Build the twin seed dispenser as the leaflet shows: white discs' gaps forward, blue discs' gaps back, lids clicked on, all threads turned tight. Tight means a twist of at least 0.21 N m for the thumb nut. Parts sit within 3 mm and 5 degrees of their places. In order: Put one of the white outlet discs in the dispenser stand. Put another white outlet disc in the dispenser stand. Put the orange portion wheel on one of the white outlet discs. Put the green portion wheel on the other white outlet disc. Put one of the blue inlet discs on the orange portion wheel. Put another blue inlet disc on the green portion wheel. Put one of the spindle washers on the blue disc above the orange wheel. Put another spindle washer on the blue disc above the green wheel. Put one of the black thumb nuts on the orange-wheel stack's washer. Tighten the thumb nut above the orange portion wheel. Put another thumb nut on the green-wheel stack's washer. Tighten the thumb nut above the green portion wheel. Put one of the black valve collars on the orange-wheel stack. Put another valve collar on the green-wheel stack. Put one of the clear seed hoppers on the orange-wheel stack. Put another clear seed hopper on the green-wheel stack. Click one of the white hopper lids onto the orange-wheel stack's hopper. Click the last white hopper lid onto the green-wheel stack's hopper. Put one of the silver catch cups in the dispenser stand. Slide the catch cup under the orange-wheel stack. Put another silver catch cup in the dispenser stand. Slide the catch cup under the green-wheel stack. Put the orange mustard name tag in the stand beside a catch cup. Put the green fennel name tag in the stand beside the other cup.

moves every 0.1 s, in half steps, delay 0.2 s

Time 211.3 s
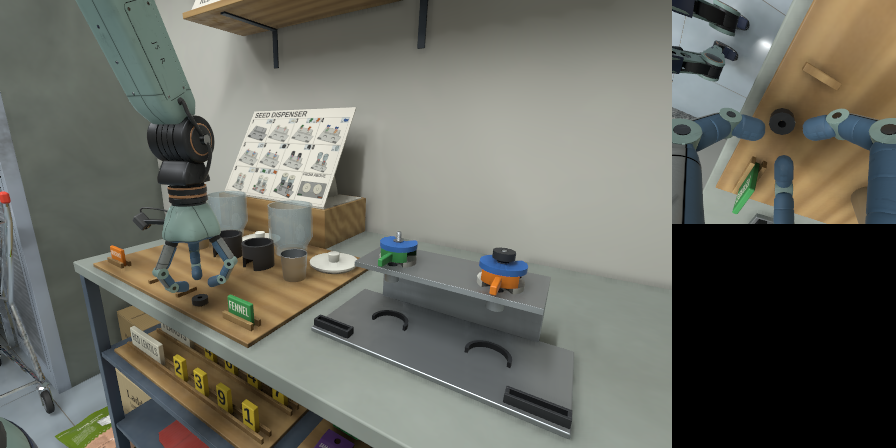C516 R437569388500600500558500581037t500474632i523513632m477513633e423433345

R500522500
R500508500
hold
hold
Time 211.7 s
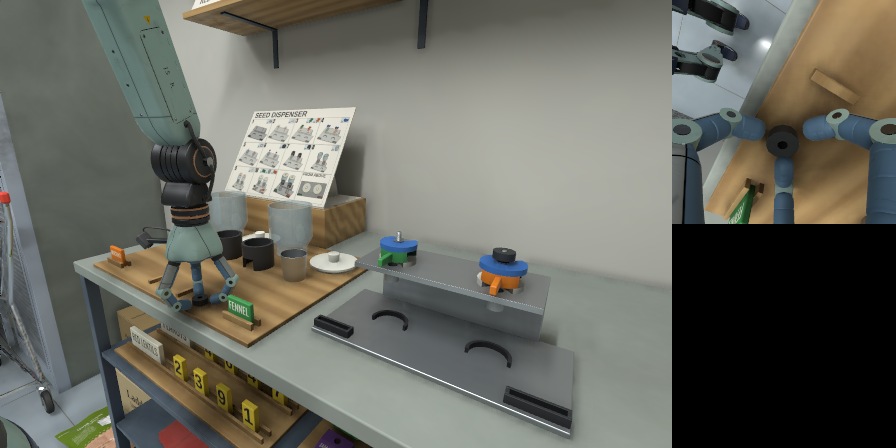C516 R437577388500600500557500582037t500474632i523513632m477513633e425437350

Rt500505500i496498500m504498500
hold
Ri496498500m504498500
Rt500503500i496498500m504497500
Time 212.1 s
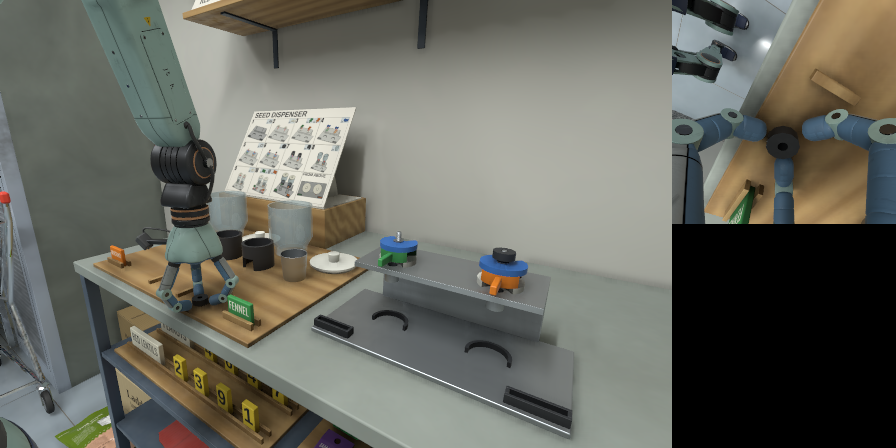C516 R437577388500600500557500582033t500476632i522512632m479512633e425437351

Ri496498500m504497500
Rt500503500i496498500m504497500
Rt500499500i499500500m501500500
Rt500502498i496498497m505498497
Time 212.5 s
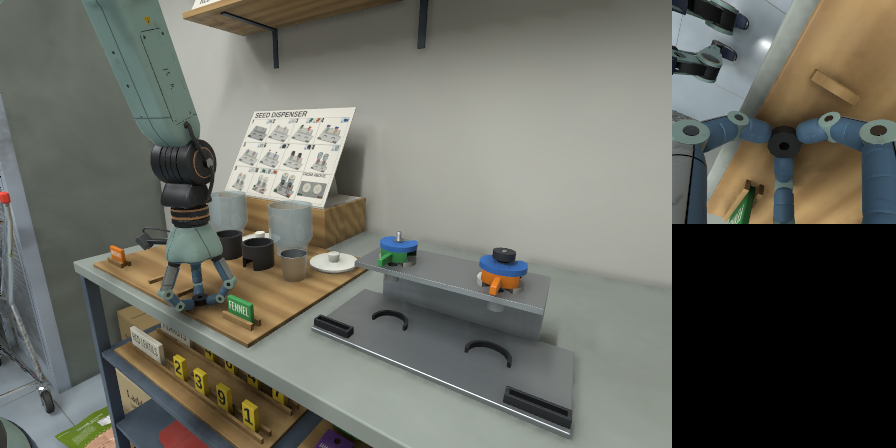C516 R437577388500600500557500582024t500479633i517510633m483510633e425437351

Rt500505496i492495494m509495493
Rt500508496i490494493m511494492
hold
Rt500505498i492496496m508496496
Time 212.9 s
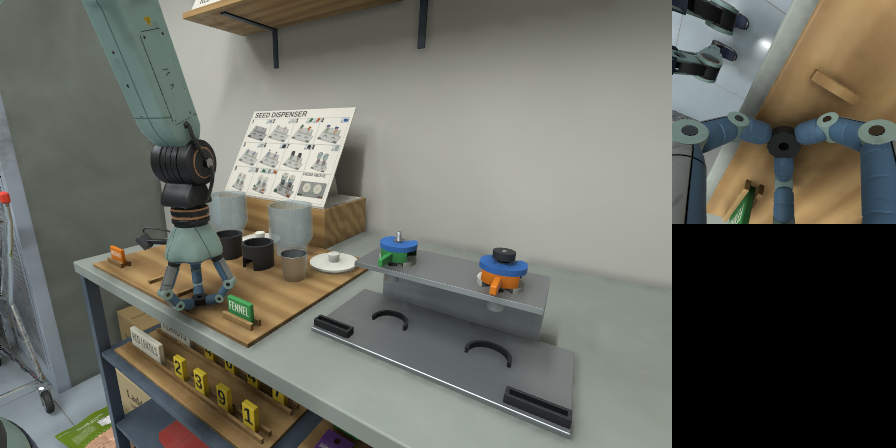C516 R437577388500600500557500582022t500480631i517509631m484509632e425437351

R502494501t500503498i494497497m506496497
R503468500500498500500
R510438497500494500500
R534416496500476500500
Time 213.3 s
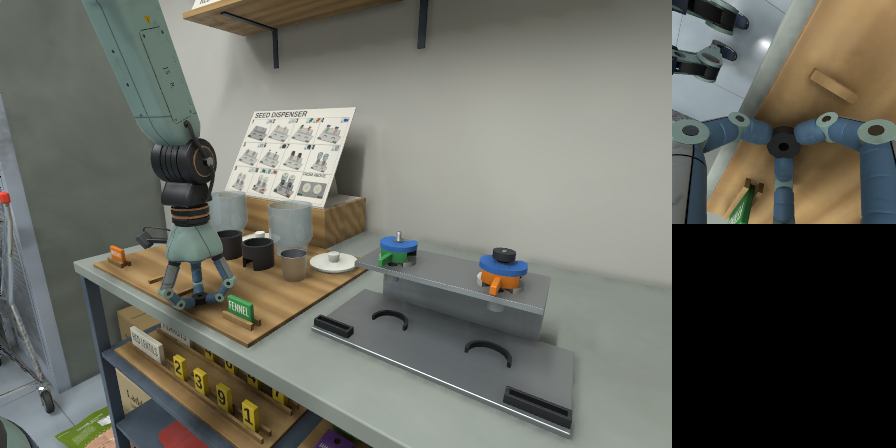C516 R437575388500600500557500582022t500480632i517509632m484509632e425437350

R562402492500454500500t500504498m507496496
R585408488500436500500t500505498i492496496m508495495
R597422487498426499500t500506497i491496495m509495494
R607434487498418499500m510495494
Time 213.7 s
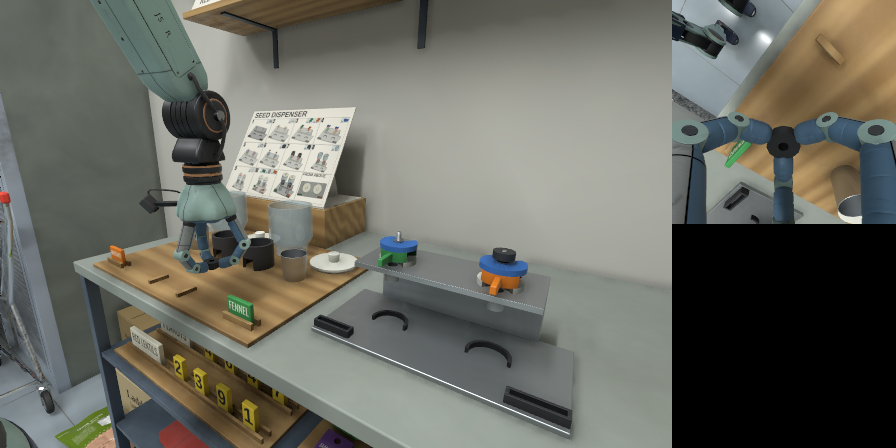C516 R447557387500600501535499594022t500480632i516509632m484509632e422429337

R615442486498414499500
R616450484498412499500
R616454484498410499500
R616458484500410497500
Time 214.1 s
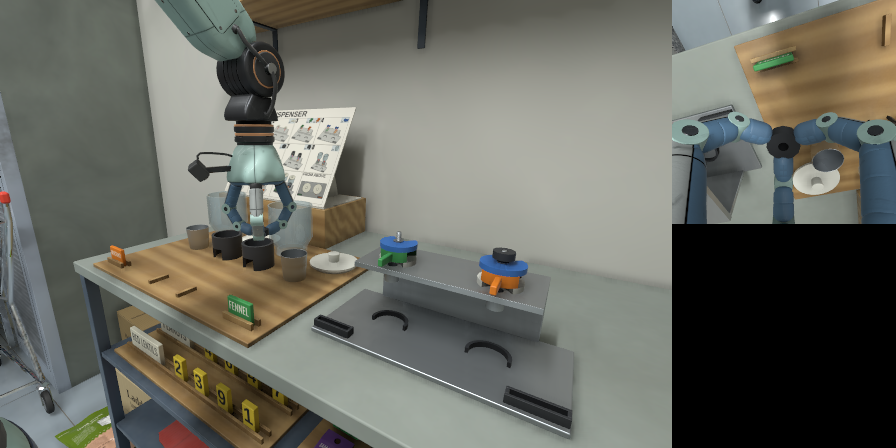C516 R470543384500600501475499597022t500480632i516509632m484509632e425428331

R619464484500410497500
R616474484498412499500
R616484484498412499500
R614494485500414497500
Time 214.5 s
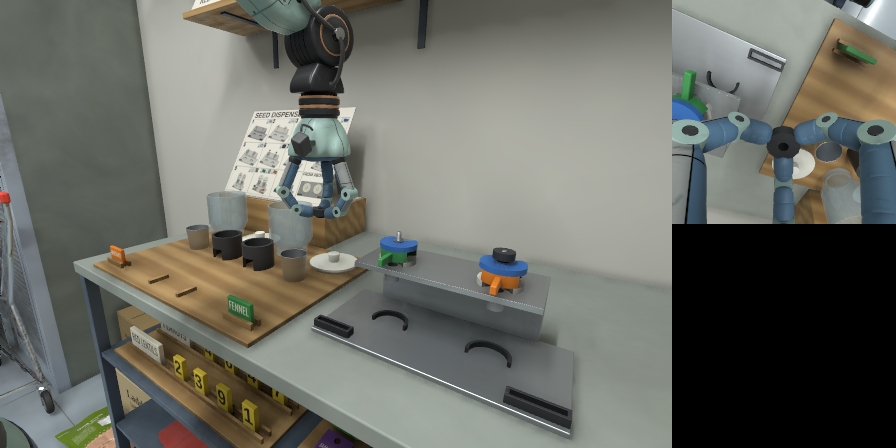C516 R495534381500600501420499560022t500480632i516509632m484509632e433430332

R605500486500418497500
R577510489500440497500
R545516495500466497500
R521512499500482497500
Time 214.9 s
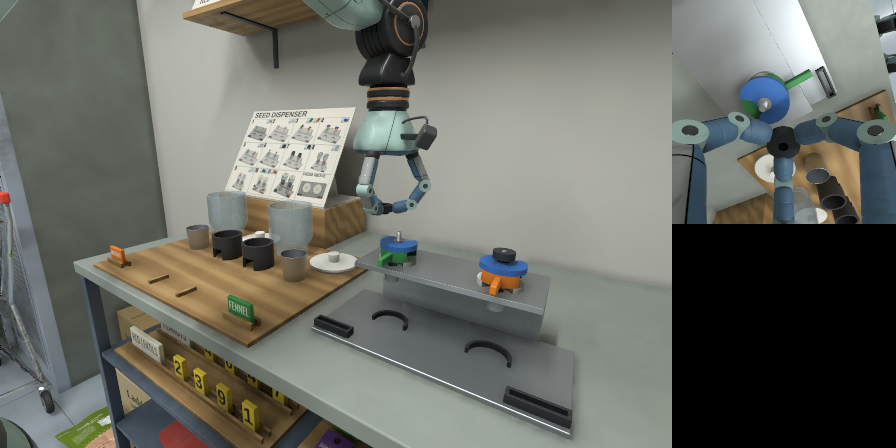C516 R518532378500600501400500504022t500480632i516509632m484509632e447438335

R508506499501492498500t500505497i493496496m508495495
Rt500504498i494497497m506496496
R500502500
hold
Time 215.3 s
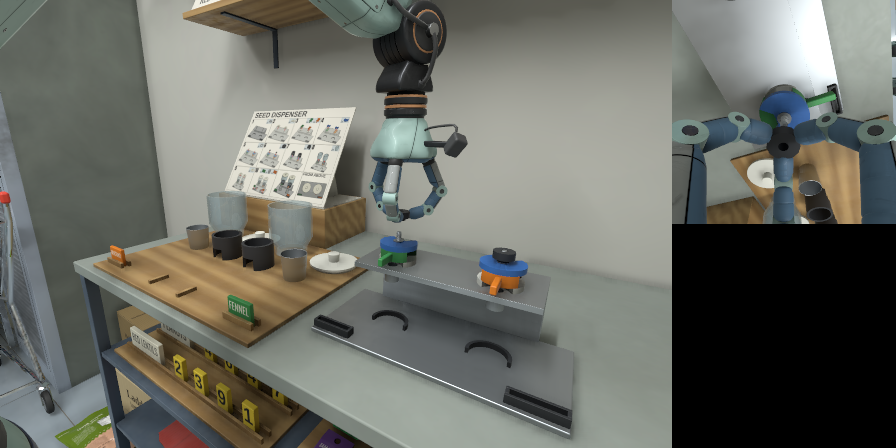C516 R523534377501600501400501491022t500480632i516509632m484509632e452442336

hold
R500502500
R500506500498500499500
R499510502
R499512502497500500500
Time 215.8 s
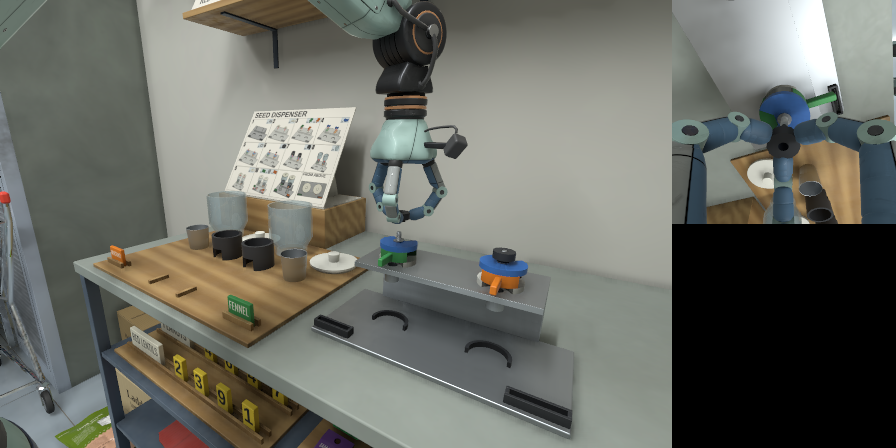C516 R523535377501600501400502492022t500480632i516509632m484508632e452442336

R500512500
R500512500
R500510500
R500510500
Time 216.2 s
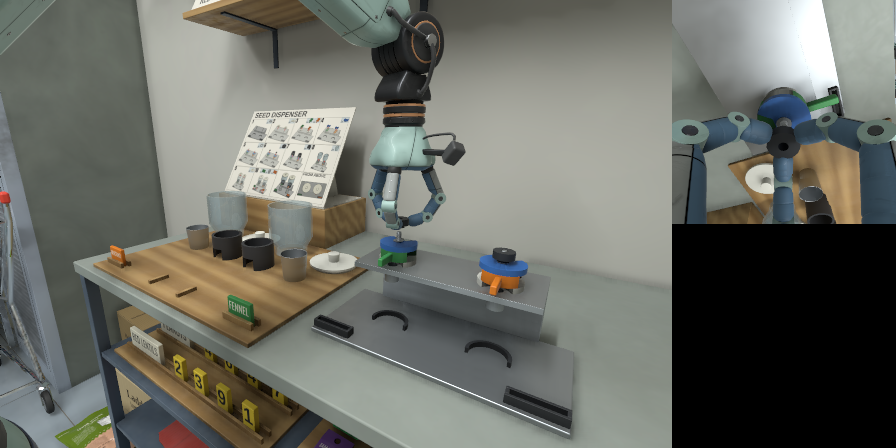C516 R523537377501600500400501492022t500480632i516509632m484508632e452442337

R500510500
R500510500
R500512500
R500512500
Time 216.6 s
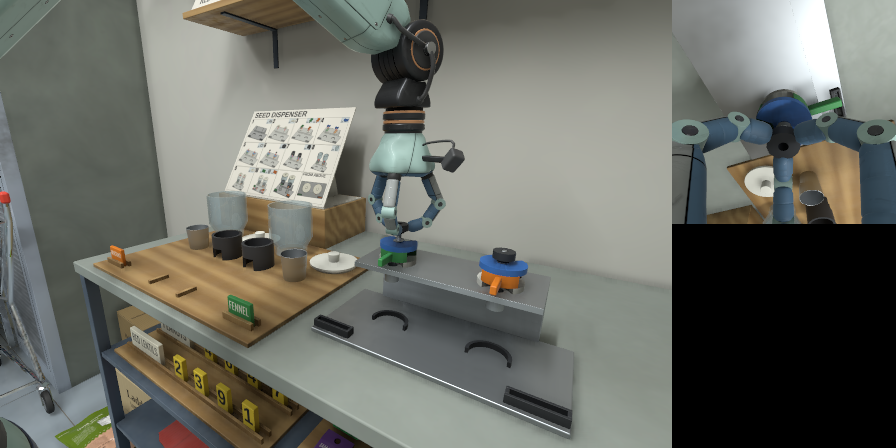C516 R523540377501600500400501492022t500480632i516509632m484508632e453443337

R500510500
hold
Ri493497496
Ri494497496m506496497
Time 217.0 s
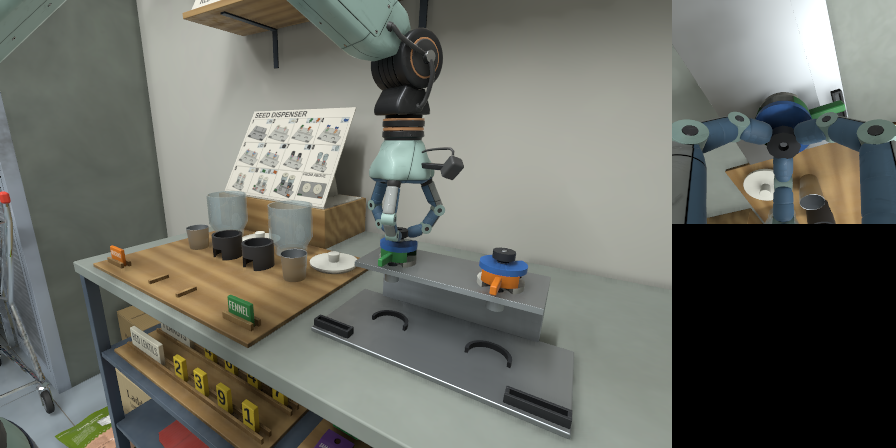C516 R523542377502600500400501492022t500480632i516509632m484508632e454444338

hold
R500502500500510500500i493496496m507496496
R500502500501552498500t500505497
R500502500501594498500i492496495m508495495
R500500500502612501500t500506496i490496494m509494494
R500500500502614501500t500507496i489496494m510493494
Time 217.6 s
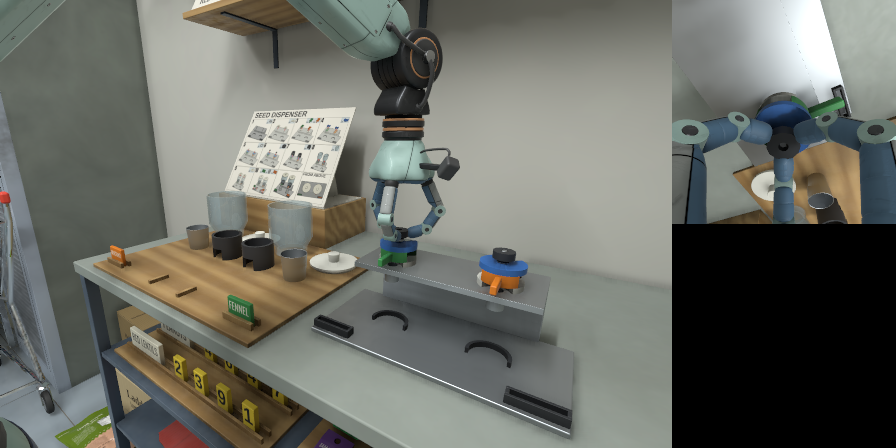C516 R523542377502600500400502508022t500480632i517508632m484509632e453443338

R500502500501614498500t500508496i489495493m510493493
R499500502501614498500
R500500500502614501500
R500500500502614501500
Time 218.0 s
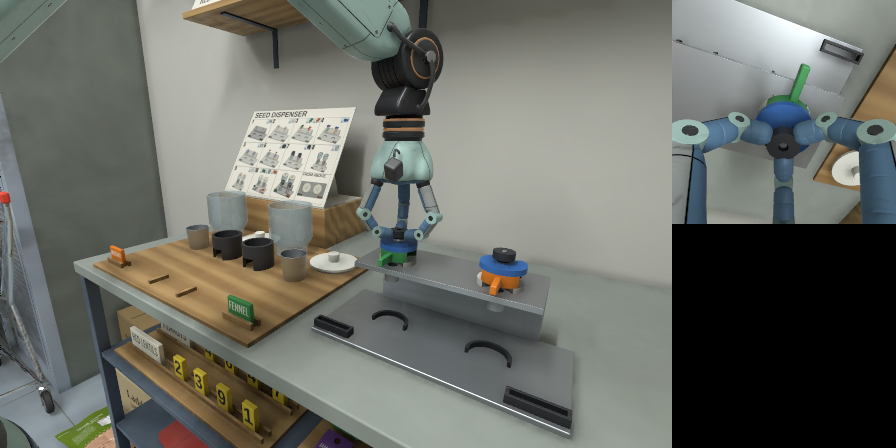C516 R523542377502600500440501580021t500480631i516508631m484509632e454444338

R500500500502616501500
R500500500500614500500
R500500500500616500500
R500500500503614500500
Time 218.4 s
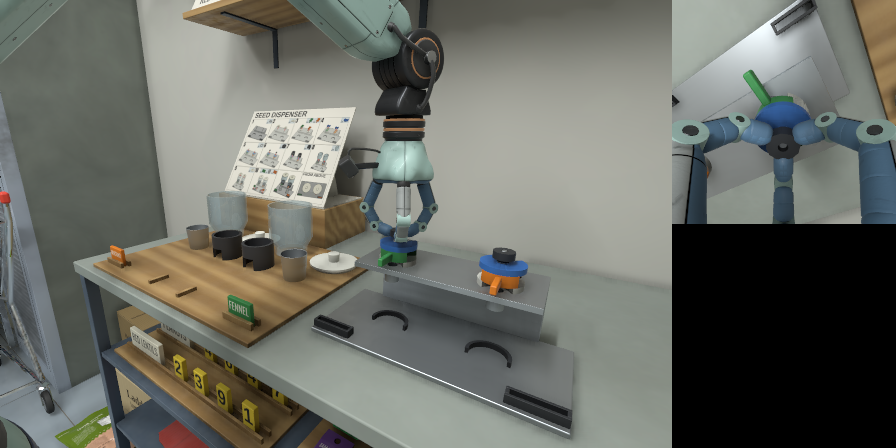C516 R523542377501600500520499598021t500481631i516508631m484509632e454444338

R500500500503614500500i489496494m511492493
R500500500500614500500
R500500500500616500500
R500502500500616500500
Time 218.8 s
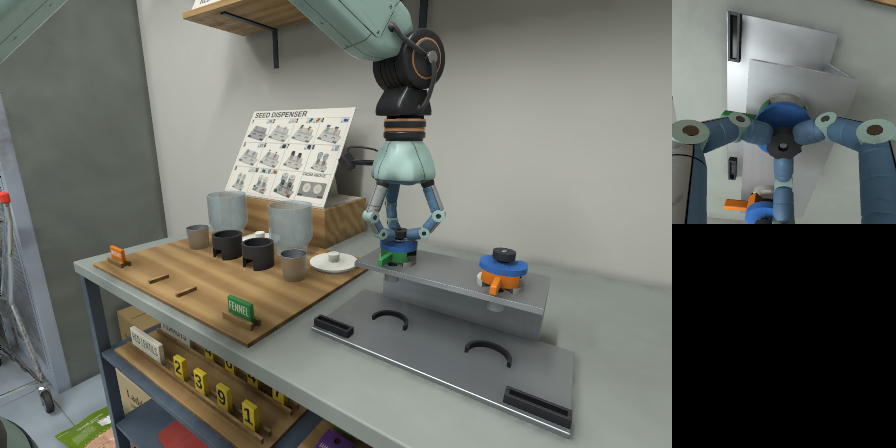C516 R523542377501600501588499548021t500481631i516508631m484509632e454444337

R500502500500616500500
R500500500500616500500
R500500500501616498500
R500502500501616498500
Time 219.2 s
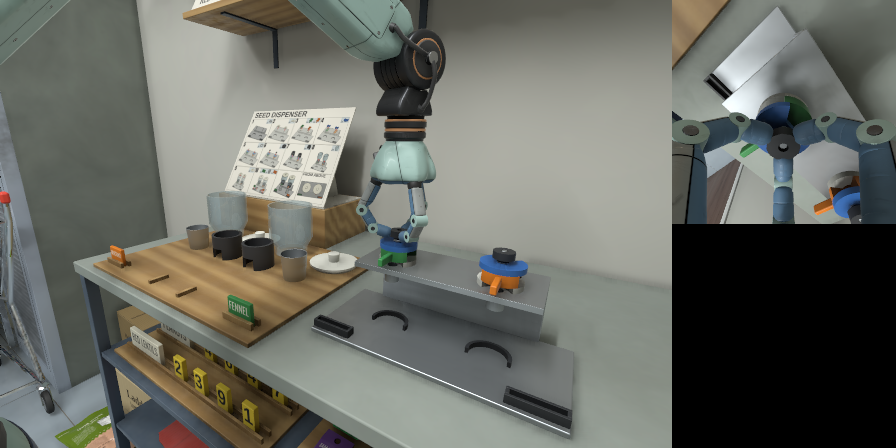C516 R523542377500600500594500465021t500481631i516508631m484509632e454444338

R500500500500614500500
R500500500500614500500
R500502500500616500500
R499502502501616498500
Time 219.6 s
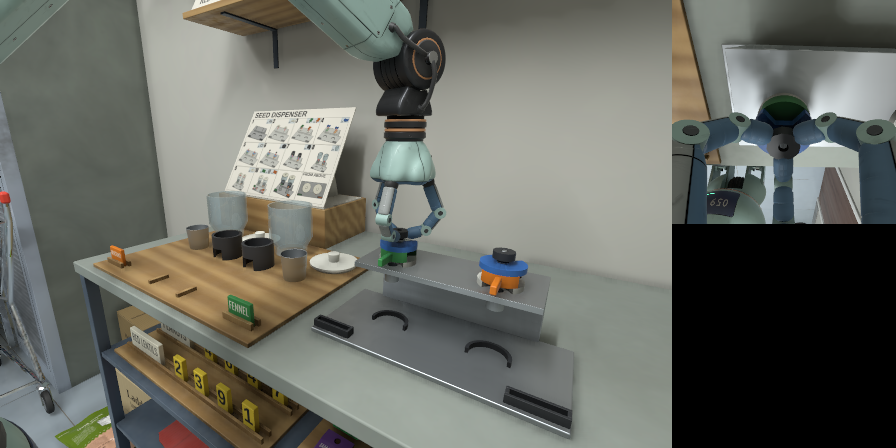C516 R523542377500600500535500406021t500481631i516508631m484509632e454444338

R500500500500616500500
R500500500500604500500
R500502500500560500500
R499500502500522500500
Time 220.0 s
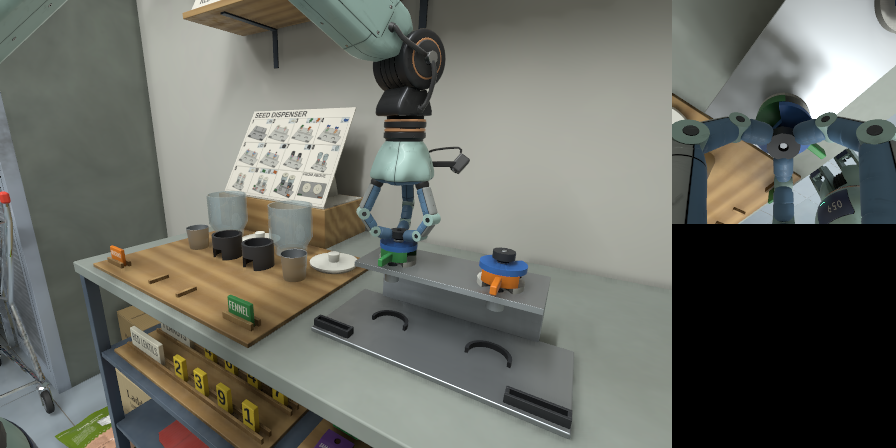C516 R523542377500600501451501413021t500481631i516508631m484509632e454444337

Rt500505497i490498495m509493494
Rt500504498i492499496m507494495
Rt500503498i494499497m505495496
R502502501t500501499i498499499m502499499
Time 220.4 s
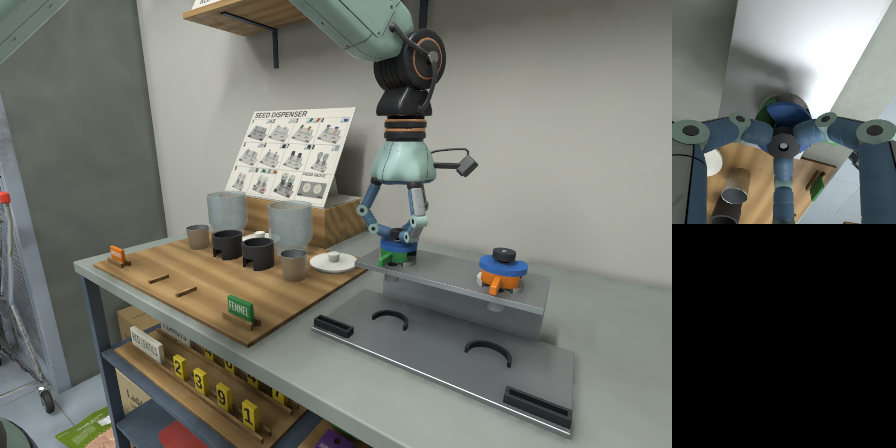C516 R523542377500600501429501429021t500481631i516509631m484509632e454444337

Rt500499500i501500500m499501500
Rt500497500i503501500m498502500
Rt500496500i503501500m497502500
Rm498501500
Rt500499500i502501500m498501500
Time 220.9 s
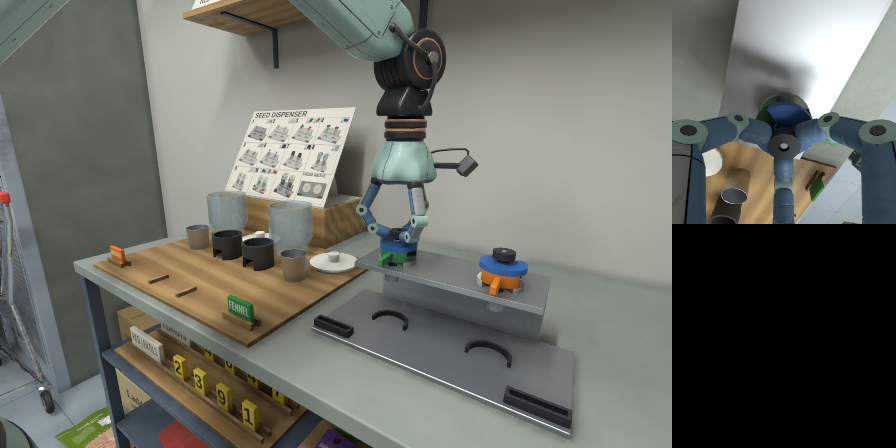C516 R523542377500600501429501429025t500479631i518510632m482510632e454444337

hold
R500498500500488500500t500500501i501501500m499501500
R500498500500446500500
R500500500500406500500i501501501
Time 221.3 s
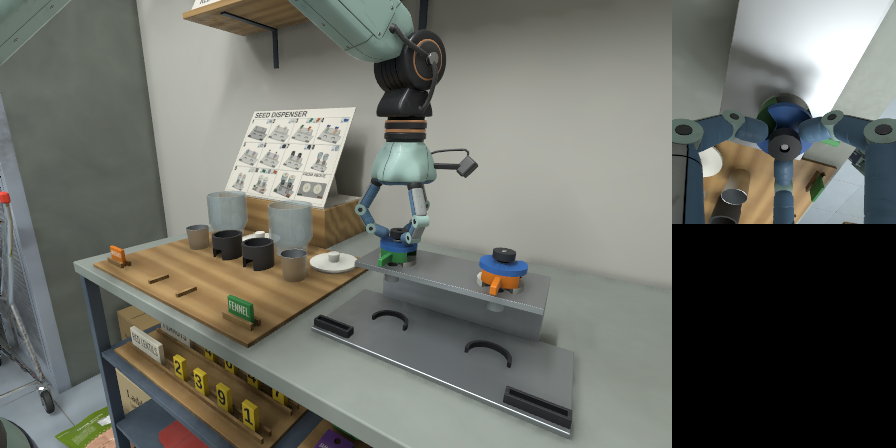C516 R523542377500600501430501428031t500476631i520511632m480511632e454444338

R500500500500388500500
R500500500500382500500
R500500500500380500500
R500500500500382500500
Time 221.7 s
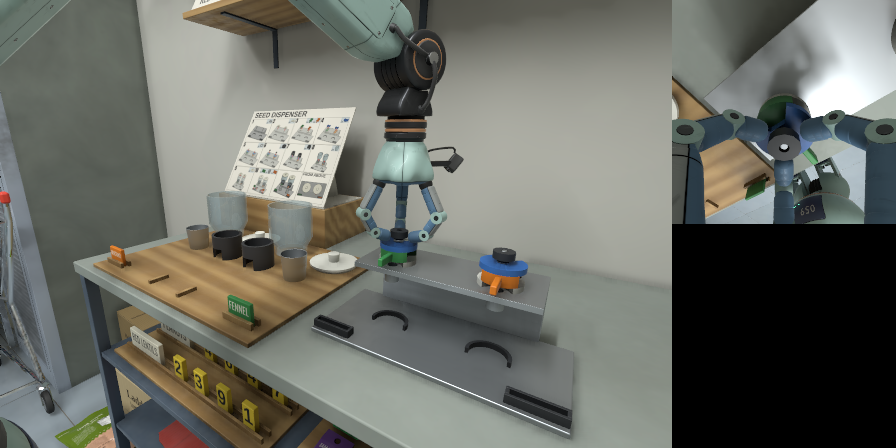C516 R523542377500600501492501400032t500476632i521512633m479512632e454444338

R500500500500384500500
R498500499500384500500
R498500499500382500500
R500498500500382500500
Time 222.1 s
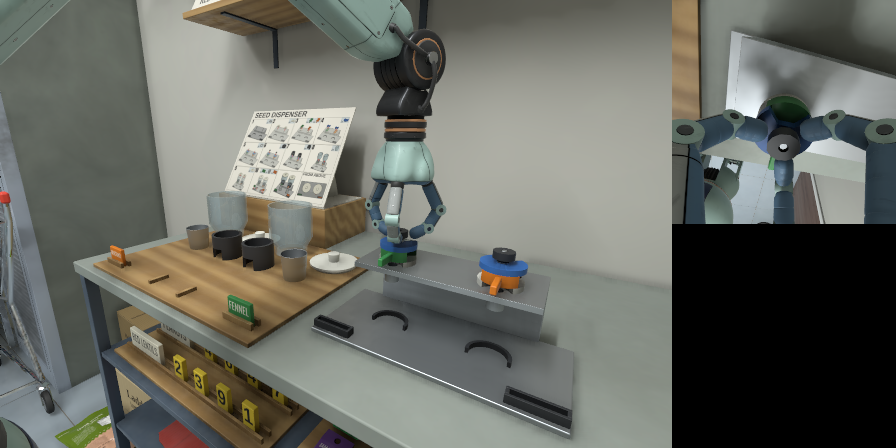C516 R523542377501600501572500430032t500476632i521512633m479512632e454444338

R502498501500382500500
R500500500500382500500
R500500500500382500500
R500500500500384500500
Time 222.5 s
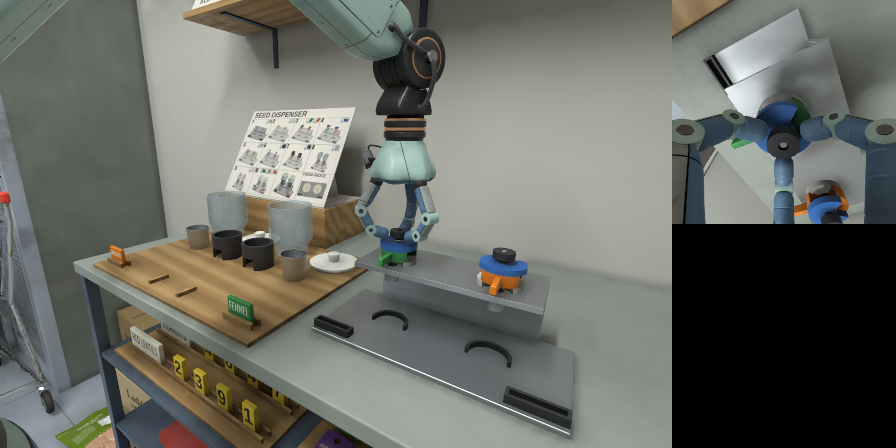C516 R523542377501600501599499512032t500476632i521512633m479512632e454444337

R500500500498384499500
R500500500498382499500
R500498500499384502500
R500500500499382502500
